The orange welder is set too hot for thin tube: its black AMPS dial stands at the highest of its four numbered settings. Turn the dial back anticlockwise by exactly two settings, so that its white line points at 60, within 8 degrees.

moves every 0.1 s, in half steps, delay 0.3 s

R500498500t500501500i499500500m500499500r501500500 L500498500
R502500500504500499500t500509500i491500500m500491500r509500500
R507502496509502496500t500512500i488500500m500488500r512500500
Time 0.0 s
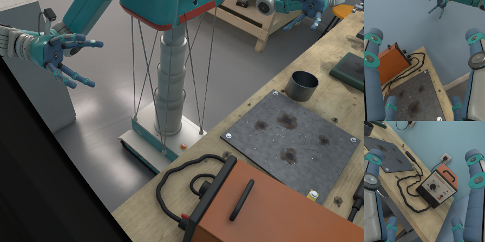C549 R450601378597507478477510403126t500427623i572500623m500572623r428500623e411632451 L603598459421508439440472575126t500573623i573500623m500427623r427500623e610627545

R516508490520504489500t500511500i489500500m500489500r511500500
R528514486531506485500t500508499i490500499m500490499r510500499
R537520480541508481500t500506500i490500500m500490500r510500500
R542524475550508477500t500505500i489500500m500489500r511500500
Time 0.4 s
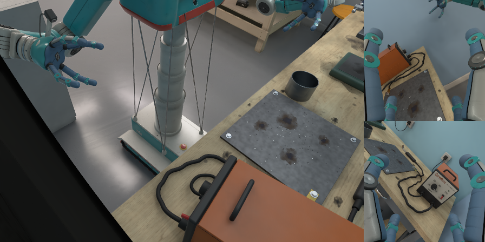C549 R452602377597505477476518405110t500439623i561500624m500561624r439500624e411633452 L603598459421508439440472575126t500573623i573500623m500427623r427500623e610627545

R543526470554508476500t500506500i488500500m500488500r512500500
R542528466556508475500t500507500i489500500m500489500r511500500
R542526466554506474500t500508500i489500500m500489500r511500500
R542526466554506474500t500508500i494500500m500494500r506500500
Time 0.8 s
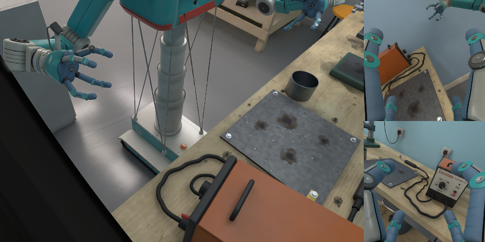C549 R461607371596499472477554419091t500446623i550500623m500549623r451500623e415636452 L603598459421508439440472575126t500573623i573500623m500427623r427500623e610627545

R539526465556506475500t500508500i495500500m500495500r505500500
R539526465556504475500t500508500i495500500m500495500r505500500
R539526465554504476500t500501500i498500500m500498500r502500500
R539526463554504474500t500510498i484500496m500484496r516500496
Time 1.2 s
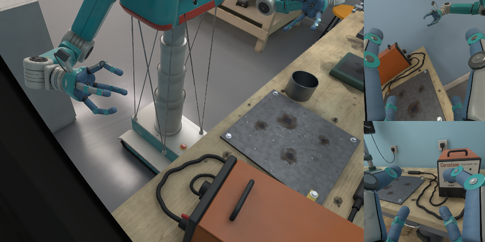C549 R470613363594494467488585449072t500455623i540500623m500540623r460500623e419638450 L603598459421508439440472575126t500573623i573500623m500427623r427500623e610627545

R539526463556504473500t500504500i499500500m500499500r501500500
R539526463556504473500t500510498i487500497m500487497r513500497e520508481
R537526463556504475500t500500501i506500501m500506501r494500501e520506479
R539526463554504476500
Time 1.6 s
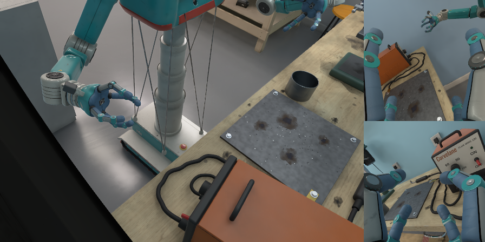C549 R479619355592491461505599488054t500463622i531500622m500531622r469500622e422639447 L603598459421508439440472575126t500573623i573500623m500427623r427500623e610627545

R539524463554504474500
R537524463554504474500
R537526463554504474500
R539526465554504474500
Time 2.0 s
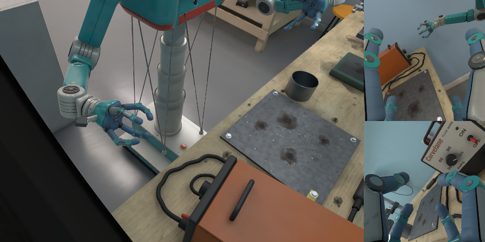C549 R488625347589491455523593529058t500464623i535500623m500535623r465500623e427640441 L603598459421508439440472575126t500573623i573500623m500427623r427500623e610627545

R539524465554504474500
R539524465556504473500
R540522467554504474500
R542520466553504472500e519496467
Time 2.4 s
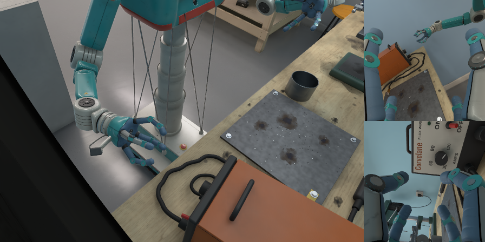C549 R497631339586494450541568561059t500464623i536500623m500536623r464500623e430640435 L603598459421508439440472575126t500573623i573500623m500427623r427500623e610627545

R538514469548504475500e520496469
R531508475538504479500
R521504483528502486500
R514502491519500492500
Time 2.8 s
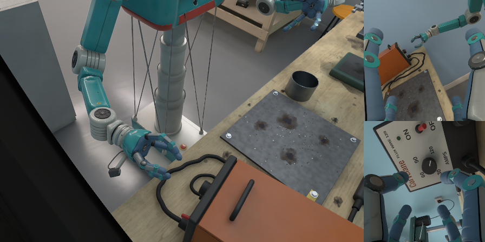C549 R506636331584498446552531579060t500464623i536500623m500536623r464500623e434639428 L603598459421508439440472575126t500573623i573500623m500427623r427500623e610627545

R507498496509500496500
hold
hold
hold
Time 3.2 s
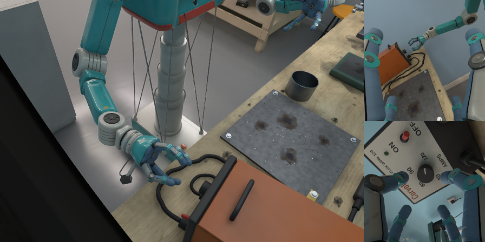C549 R509637329583500445555515582060t500464623i536500623m500536623r464500623e434638424 L603598459421508439440472575126t500573623i573500623m500427623r427500623e610627545

hold
R498496500
R498494500
hold
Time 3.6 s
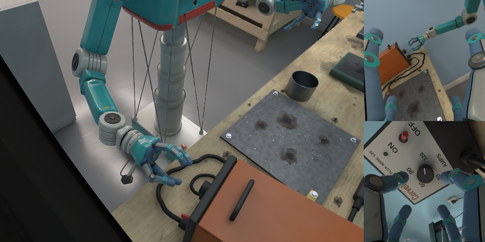C549 R509637329583500445555515582060t500464623i536500623m500536623r464500623e434638425 L603598459421508439440472575126t500573623i573500623m500427623r427500623e610627545

hold
R500498500t500501499
R507498496t500506499i496500500m500496500r504500500
R518500490t500505500
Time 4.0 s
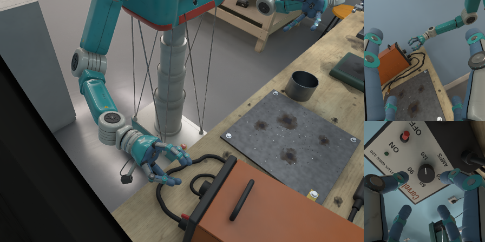C549 R509637329583500445555515582060t500464623i536500623m500536623r464500623e434637424 L603598459421508439440472575126t500573623i573500623m500427623r427500623e610627545

R531502481500498500500t500504500i496500500m500496500r504500500
R538504475t500504500i496500500m500496500r504500500
R540502475502498502500t500505500i496500500m500496500r504500500
R536500478i496500500m500496500r504500500
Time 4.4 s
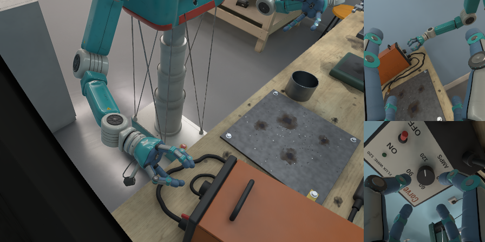C549 R513637326584500445554515583051t500469623i533500623m500533623r467500623e438637422 L603598459421508439440472575126t500573623i573500623m500427623r427500623e610627545

R527498482t500504500i496500500m500496500r504500500
R520498487t500504500i496500500m500496500r504500500
R513498493t500504500i496500500m500496500r504500500
R507498496t500504500i496500500m500496500r504500500
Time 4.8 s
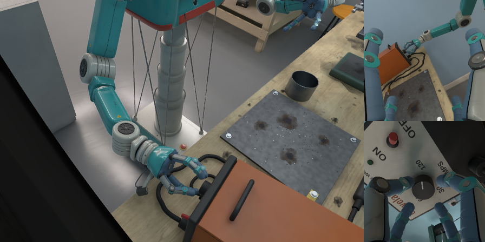C549 R521638321584501446553514583042t500473623i529500623m500529623r471500623e444636416 L603598459421508439440472575126t500573623i573500623m500427623r427500623e610627545

Rt500499500i496500500m500496500r504500500
Ri496500500m500496500r504500500
Ri496500500m500496500r499500500
R500498500i496500500m500496500r499500500
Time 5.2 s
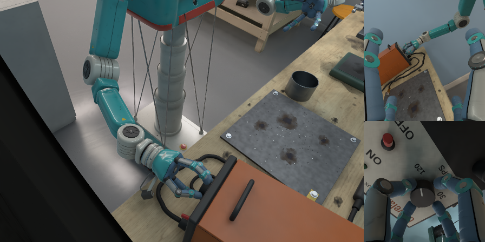C549 R523638320584501446553514583035t500477623i525500623m500525623r475500623e446635415 L603598459421508439440472575126t500573623i573500623m500427623r427500623e610627545

R500498500i496500500m500496500
Ri496500500m500496500
Ri500500501m500499500
Rt500509497i487500494m500487494r514500495
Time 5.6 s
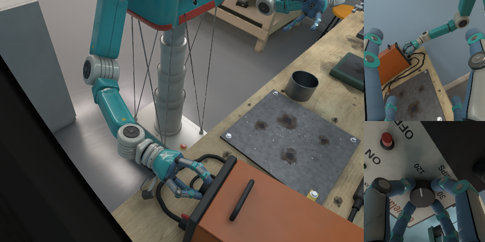C549 R523638320584501446553514583033t500475623i521500623m500521623r475500623e446635414 L603598459421508439440472575126t500573623i573500623m500427623r427500623e610627545

Rt500516493i478500488m500478488r523500489
Rt500520490i473500483m500473483r528500485
Rt500521489i471500481m500471481r530500483
hold
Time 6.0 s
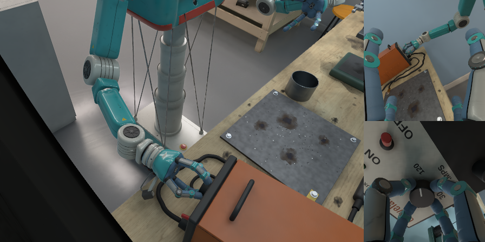C549 R523638320584502446553514583029t500477622i518500623m500518622r477500622e446635414 L603598459421508439440472575126t500573623i573500623m500427623r427500623e610627545

hold
R498496500487500507500m500472482
R496496501471500519500r529500483
R496496499448498534500
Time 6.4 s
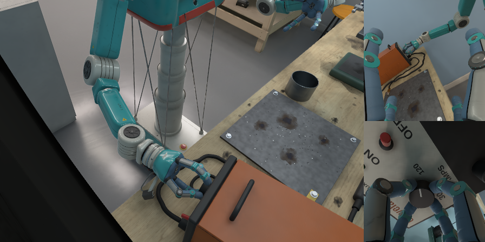C549 R523638320584502446553514583027t500477622i518500622m500518622r477500622e446635414 L603598459421508439440472575126t500573623i573500623m500427623r427500623e610627545

R496496499427498549500t500522488i471500480m500471480r531500481
R496496499416500555500t500524486i467500476m500467476r534500477
R496496499416500555500t500522488i471500480m500470480r531500481
R496494499414498556500t500524486i468500476m500467476r534500477
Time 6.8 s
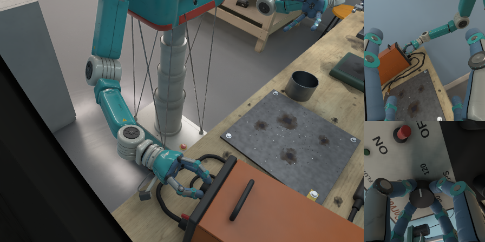C549 R523638320584502446544555571027t500477622i518500622m500518622r477500622e448636415 L603598459421508439440472575126t500573623i573500623m500427623r427500623e610627545

R496494499414498556500t500523487i469500478m500468478r534500479
R496494499414500558500t500524486i468500477m500467476r535500477
R496494501414500556500t500523487i469500478m500469477r534500478e513504505
R496494501416498555500t500521488i471500481m500471480r531500480
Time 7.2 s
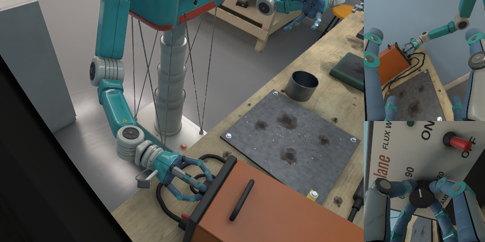C549 R523638319585501447511597520027t500478622i517500622m500518622r477500622e451637416 L603598459421508439440472575126t500573623i573500623m500427623r427500623e610627545

R496494501416498555500t500524486i468500477m500468476r535500477
R497494503414500556500t500522488i472500481m500471480r531500480
R497494503416500555500t500524486i468500477m500468476r535500476
R497494503425500551500t500527483i465500473m500465472r538500472
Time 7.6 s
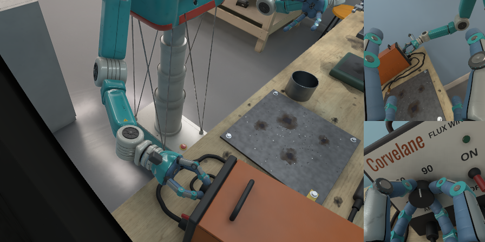C549 R523638319584502446472586458027t500478622i517500622m500517622r477500622e453637416 L603598459421508439440472575126t500573623i573500623m500427623r427500623e610627545

R497494503436498543500t500528482i464500471m500464470r539500470
R497496503453498531500
R497496503471500519500m500464471
R497498503486500509500
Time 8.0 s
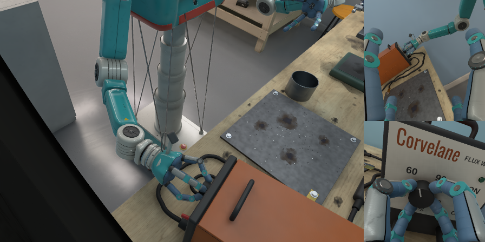C549 R523637319584502446449536422026t500478622i517500622m500517622r477500622e453638416 L603598459421508439440472575126t500573623i573500623m500427623r427500623e610627545

hold
hold
Rt500522488i471500481m500471480r532500480
R495498503t500508497i489500495m500489495r512500495
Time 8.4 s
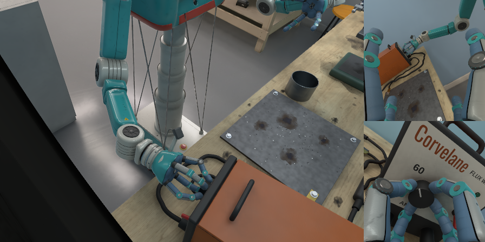C549 R523637319584502446447519418026t500478622i517500622m500517621r477500622e453638416 L603598459421508439440472575126t500573623i573500623m500427623r427500623e610627545

R491498506t500499500i501500500m500501500r499500500
R486498509t500498500i502500500m500502500r498500500
R473496518t500497500i503500500m500503500r497500500 L497496503
R459496527t500497499i503500499m500503499r497500499e473512528
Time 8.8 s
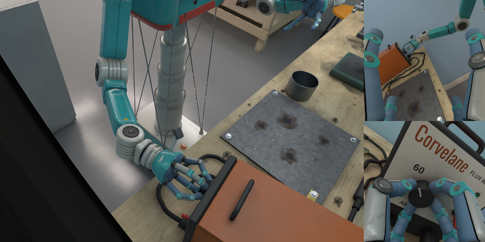C549 R523637319584502446447519418029t500476622i518500622m500518622r476500623e453638417 L603598459421508439440472575126t500573623i573500623m500427623r427500623e610627545

R448496536t500488500i515500500m500515500r489500500
R445498539t500491501i515500501m500515501r490500501
R447496536t500493501i513500501
R452496533m500507501
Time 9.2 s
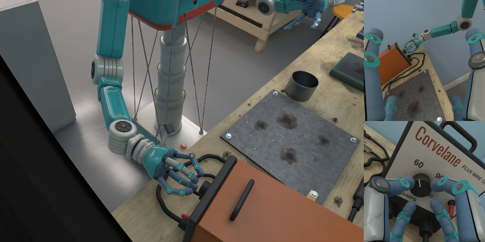C549 R515637324584502446447520418039t500471622i523500622m500523622r472500622e447640422 L603598459421508439440472575126t500573623i573500623m500427623r427500623e610627545

R466496524t500499500
R481498514i502500500
R491498506
hold
